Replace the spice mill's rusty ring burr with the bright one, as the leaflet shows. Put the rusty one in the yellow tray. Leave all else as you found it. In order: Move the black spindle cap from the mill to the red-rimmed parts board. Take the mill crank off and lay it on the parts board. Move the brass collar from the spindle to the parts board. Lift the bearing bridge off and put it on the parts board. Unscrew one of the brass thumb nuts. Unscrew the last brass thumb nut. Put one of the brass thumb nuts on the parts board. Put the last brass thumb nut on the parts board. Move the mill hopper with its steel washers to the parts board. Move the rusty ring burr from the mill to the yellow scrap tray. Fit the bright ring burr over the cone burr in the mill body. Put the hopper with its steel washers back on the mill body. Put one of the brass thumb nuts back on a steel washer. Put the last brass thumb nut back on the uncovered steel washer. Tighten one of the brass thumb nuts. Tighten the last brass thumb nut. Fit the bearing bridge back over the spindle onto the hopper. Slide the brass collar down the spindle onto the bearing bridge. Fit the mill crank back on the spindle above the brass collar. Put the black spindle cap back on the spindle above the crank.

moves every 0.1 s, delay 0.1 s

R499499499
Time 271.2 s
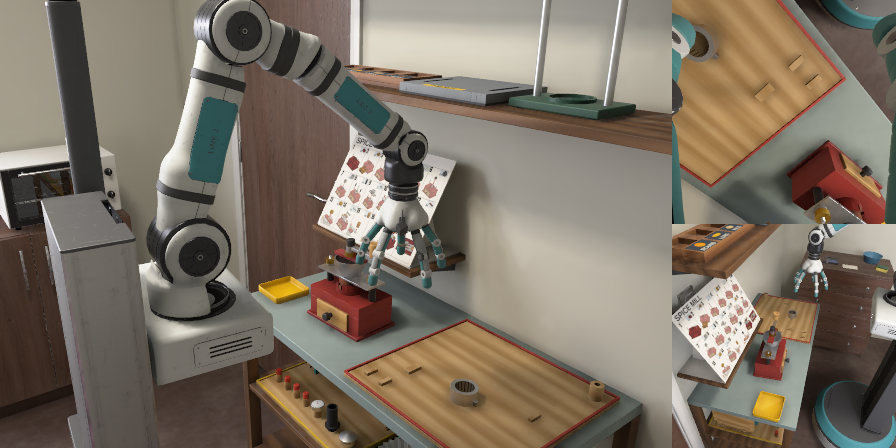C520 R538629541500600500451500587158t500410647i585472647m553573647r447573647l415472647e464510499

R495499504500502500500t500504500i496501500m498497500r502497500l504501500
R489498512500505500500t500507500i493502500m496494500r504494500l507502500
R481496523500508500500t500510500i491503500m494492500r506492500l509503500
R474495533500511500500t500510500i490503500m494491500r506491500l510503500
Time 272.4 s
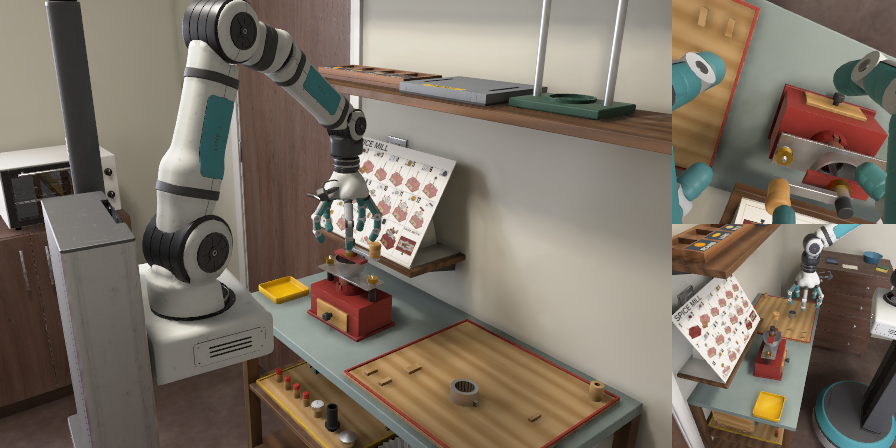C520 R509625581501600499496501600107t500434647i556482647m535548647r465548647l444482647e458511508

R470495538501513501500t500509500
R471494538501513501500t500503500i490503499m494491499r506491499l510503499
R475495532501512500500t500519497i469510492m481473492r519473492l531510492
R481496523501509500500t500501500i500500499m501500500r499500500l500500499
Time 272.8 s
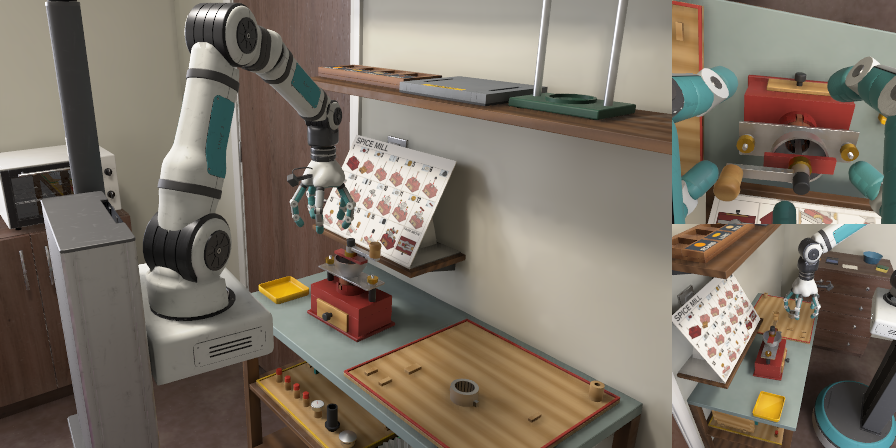C520 R496623598500600499516501599093t500442647i550483647m531543647r469543647l450483647e457513515

R489498513501505501500t500499500i508498501m505507501r495507501l492498501
R496498504
R499499499t500497500
hold
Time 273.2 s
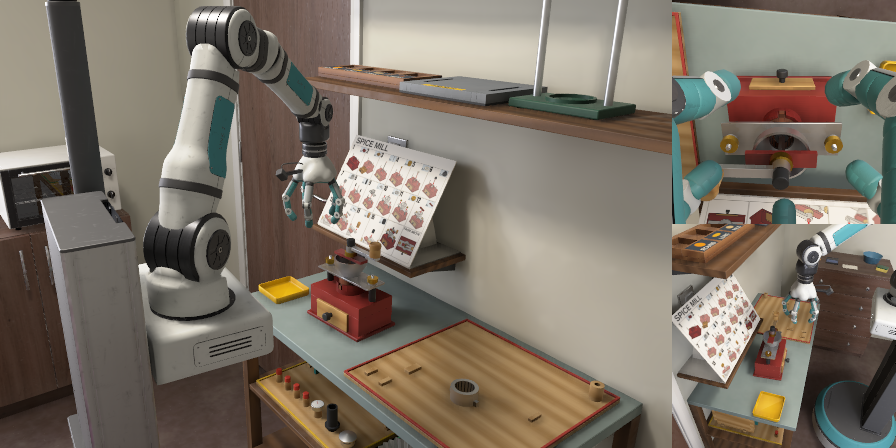C520 R492622603500600500523500597093t500444647i552483647m532544647r468544647l448483647e457514519

hold
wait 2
R500498497
hold
hold
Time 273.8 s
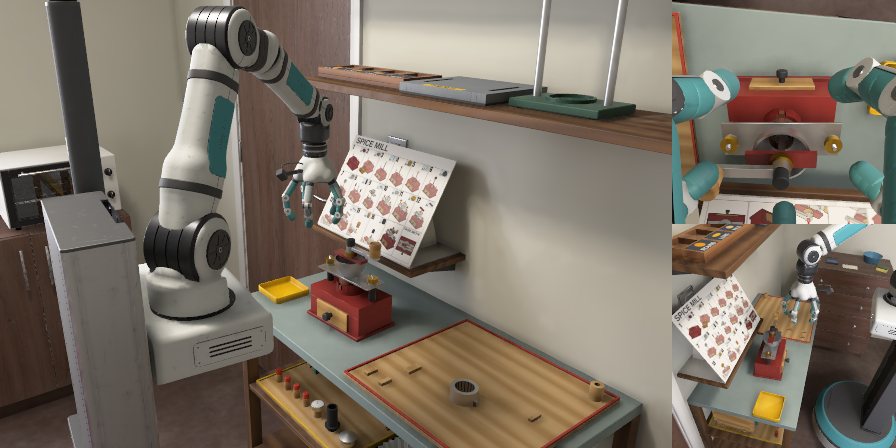C520 R492622603500600500523500597096t500444647i553483647m533545647r467545647l447483647e457514519

hold
R507504505500503500500t500502500i498500500m499498500r501498500l502500500
R516508512500507500500t500506500i495502500m497495500r503495500l505502500
R525512519500510500500t500509500i491503500m495493500r505493500l509503500
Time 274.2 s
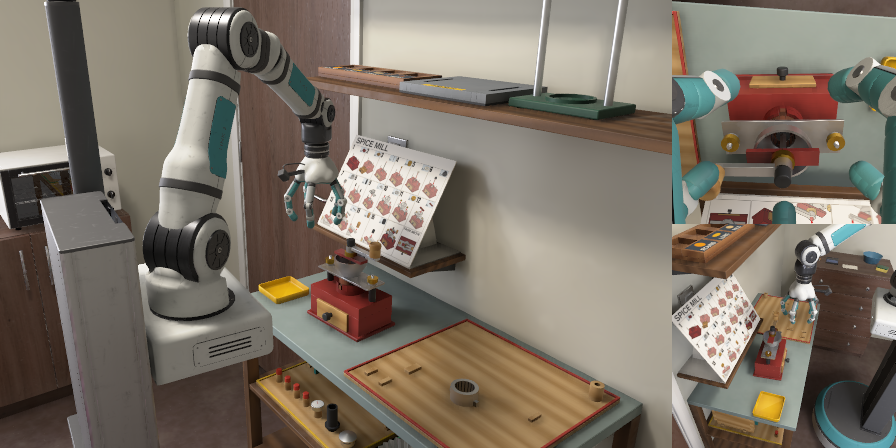C520 R494623605500600500526500597094t500445647i552483647m532544647r468544647l448483647e457515520

R530515522500513499500t500511500i489503500m493491500r507491500l511503500
R532517524500514499500t500511500i488504500m493490500r507490500l512504500
R531516523501513500500t500511500i488504500m493490500r507490500l512504500
R525512518501510500500t500511500i488504500m493490500r507490500l512504500
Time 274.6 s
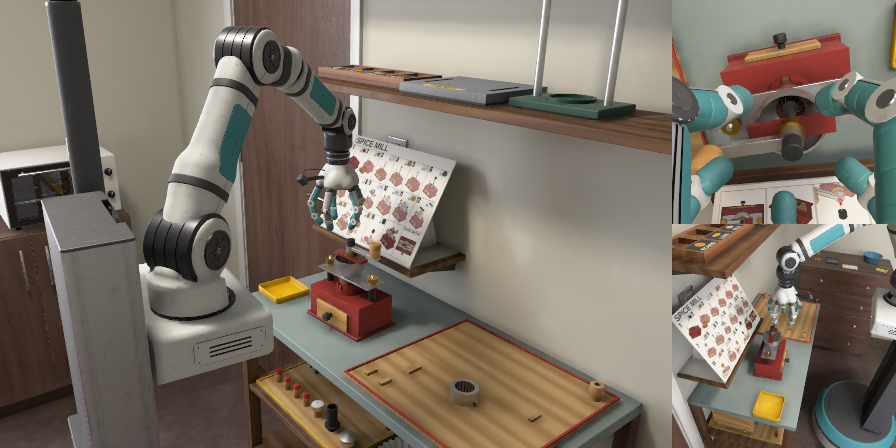C520 R507630616500600499544501590070t500457647i541487647m525535647r475535647l459487647e465522532

R518508513501508499500t500512500i489504500m493490500r507490500l511504500
R509504506t500506500i495501500m497496500r503496500l505501500
R502500501t500512495i484505493m490486493r510486493l516505493
Rt500501500i498500500m499498500r501498500l502500500
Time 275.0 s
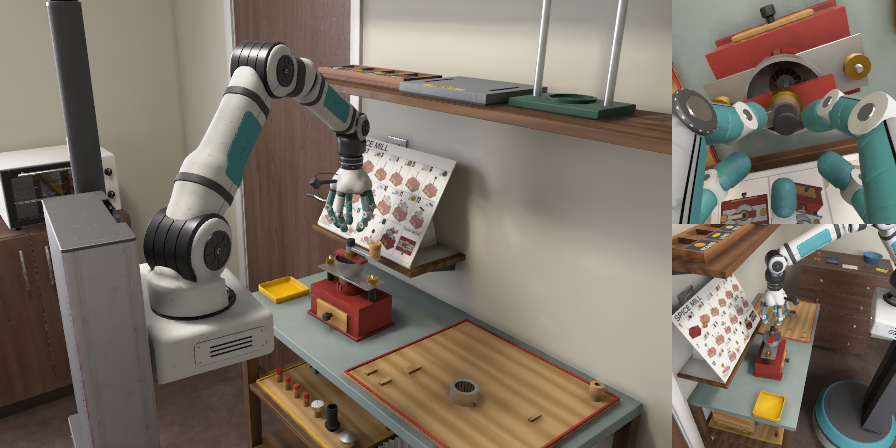C520 R514634621500600500552500585047t500469647i530490647m519525647r481525647l470490647e470529538

Rt500502500i498501500m499498500r501498500l502501500
Rt500511496i485505493m490487493r510487493l515505493
Rt500499501i501500501m500501501r500501501l499500501
R500501498t500502499i496501499m497497499r503497499l504501499
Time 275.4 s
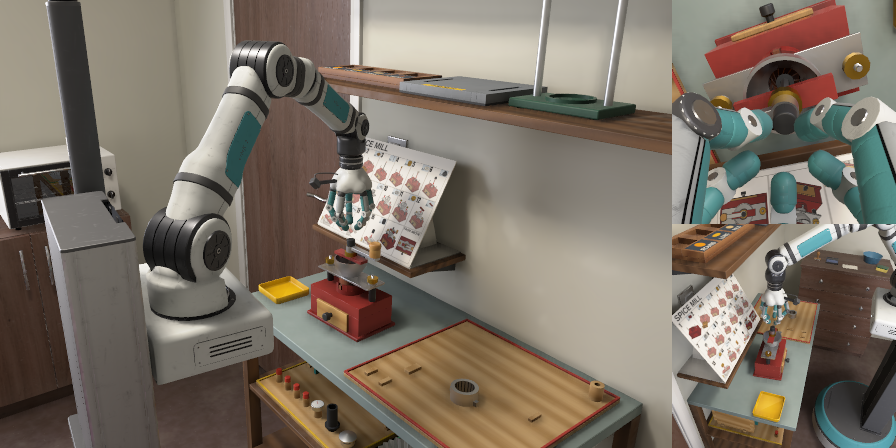C520 R514634621500600500552500585025t500478644i519494643m512516643r488516643l481494643e470529538

R500510499t500494504i509497505m505508505r495508505l491497505
R500520499t500498502
R500522499m503504502r497504502
R500518499
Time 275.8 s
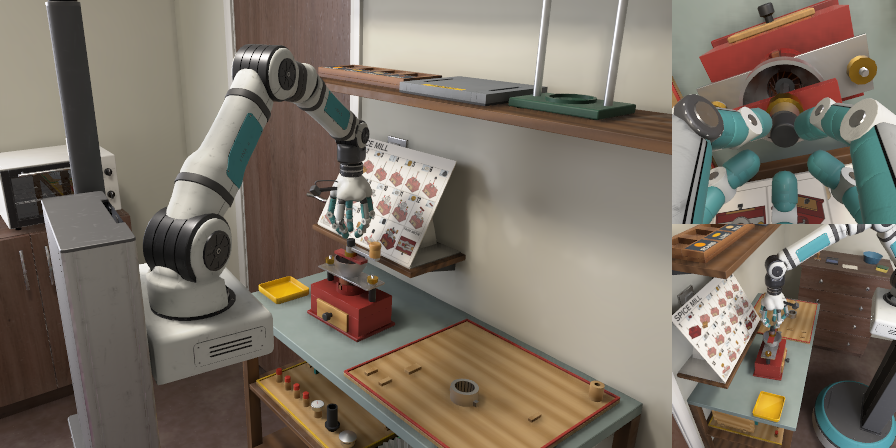C520 R514640621500600500552500585036t500473647i525492646m515521646r485521646l475492646e471531540

R500512498
R499509498
hold
hold
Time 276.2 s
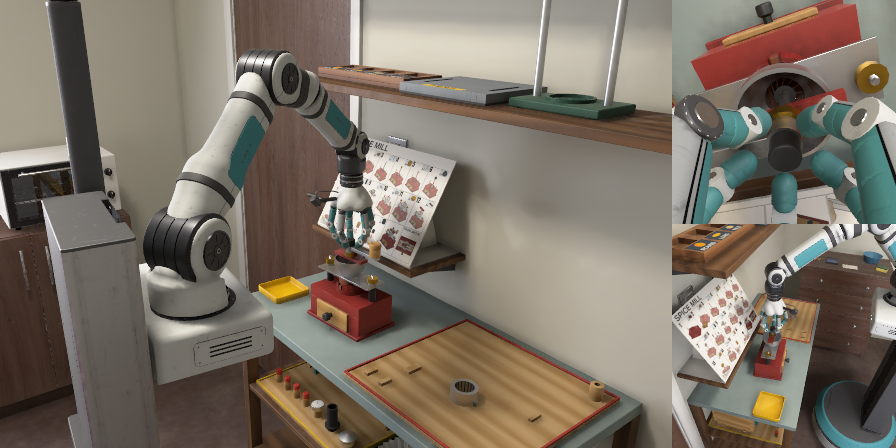C520 R514646621500600500552500585038t500473647i526492647m516522647r484522647l474492647e472533542

R500498499
R500499499
Rt500503500i498501500m499498500r501498500l502501500
Rt500506500i495502500m497496500r503496500l505502500
Rm497496500r503496500
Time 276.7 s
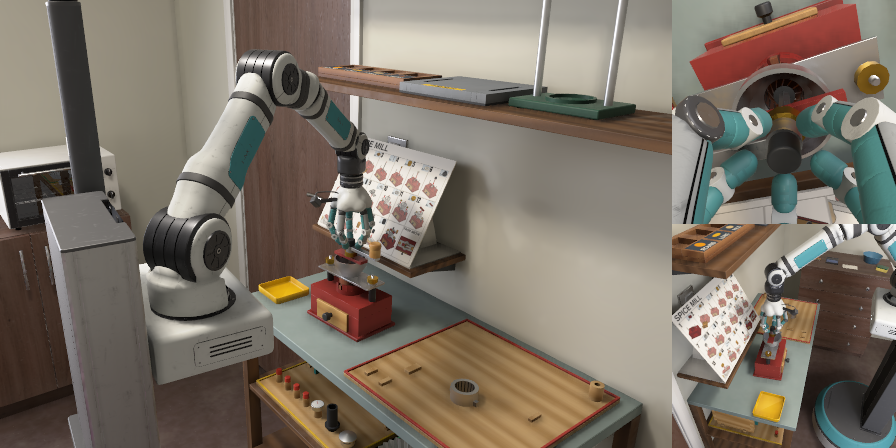C520 R514646621500600500552500585034t500476647i524492647m515521647r485521647l476492647e472533542

Rt500506500i495502500m497496500r503496500l505502500
Rt500506500i494502500m497495500r503495500l506502500
Rt500506500i494502500m497495500r503495500l506502500
Rt500506500i494502500m497495500r503495500l506502500
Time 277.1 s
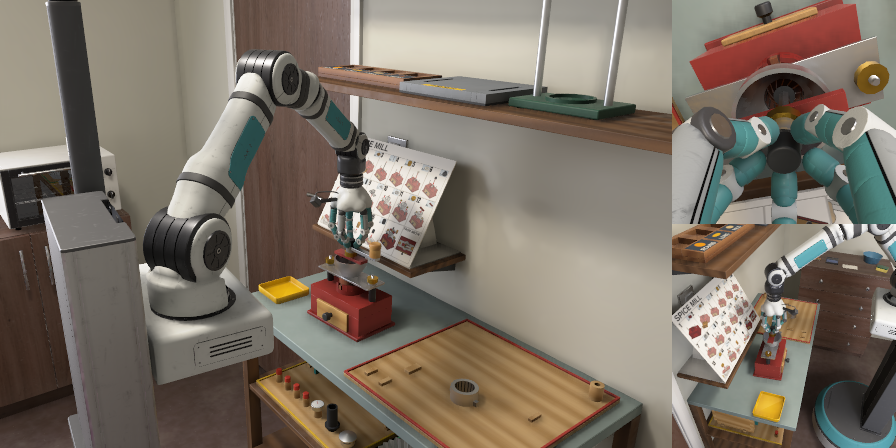C520 R514646621500600500552500585023t500482647i519494647m512516647r488516647l481494647e472533542

Rt500501499i494502499m496495499r504495499l506502499
Rt500504498i495501498m497496498r503496498l505501498
Rt500510495i488504493m492490493r507490493l512504493
Rt500516491i481506487m488484488r511484488l519506487
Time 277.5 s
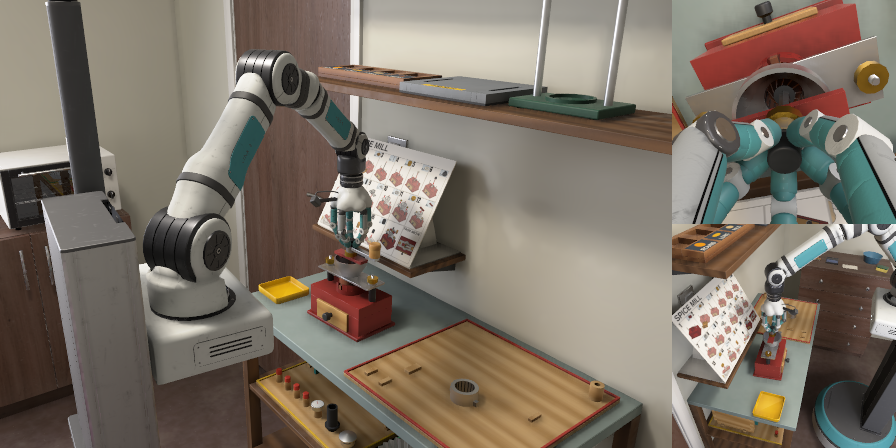C520 R514646621500600500552500585018t500483647i516495648m510514648r490514647l484495648e472533542

Rt500517490i479507485m487482486r513482486l521507485
Ri480507486l521507486
R499500497t500515491l520507487
R497501496i481507487
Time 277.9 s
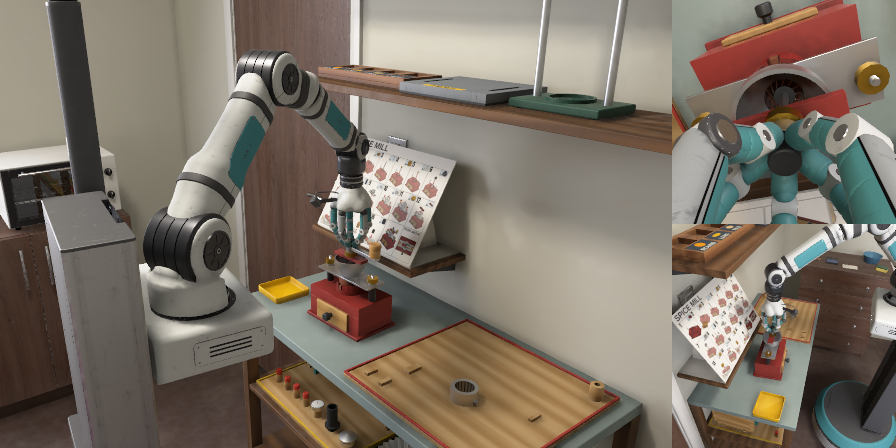C520 R514646621500600500552500585016t500485646i515495646m509514647r491514647l485495646e472533542

R495500495m489482486
R493500493
R492500492
R493500493
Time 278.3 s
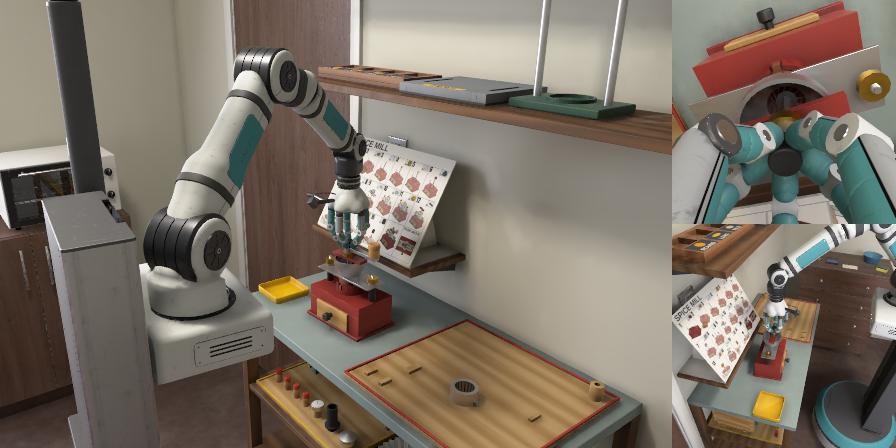C520 R512646620501600500552499585016t500485646i515495646m510514646r491514646l485495646e471532541

R495500495
hold
R496500495
Rt500514492r511481487
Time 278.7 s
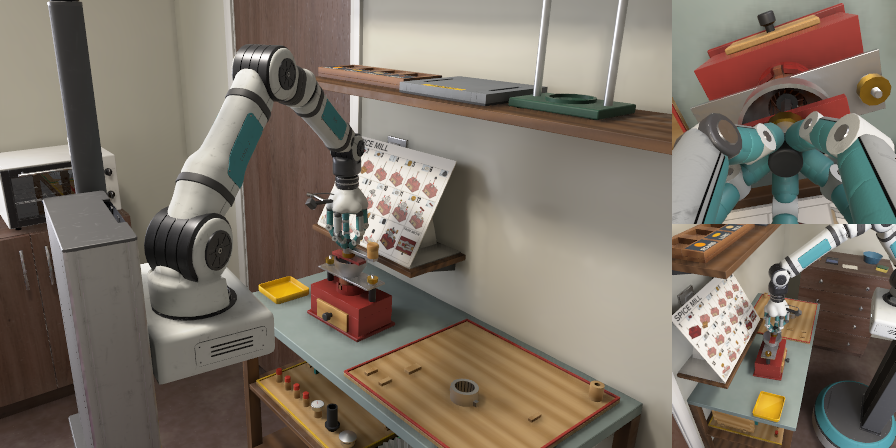C520 R512646619501600501552499585016t500486646i515496646m509515646r491514647l485496646e471531540

hold
hold
R496497496
R496494496
R496490495i481507488m490480487r511480486l519507488
